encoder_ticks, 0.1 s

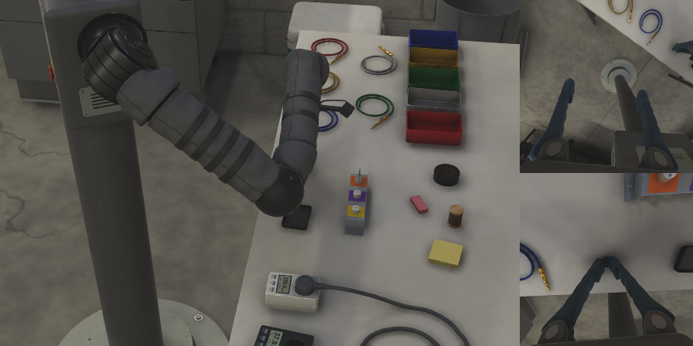R joints 46 35 -62 113 104 -130 -48, 440 -141 16, 1 -1 -100, -33 -94 1, 10. L joints 121 56 -90 130 -101 121 -149, 339 213 346, 0 0 -100, -8 -100 0, 124. Camera -94 -1564 1250, 22 74 -64, 95 -30 -1
2574,2441,1347,3337,3226,569,1502,10,3427,2681,1019,3533,898,3420,350,124

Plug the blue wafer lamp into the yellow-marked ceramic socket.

2576,2437,1326,3342,3215,595,1644,10,3426,2681,1019,3532,898,3420,350,124
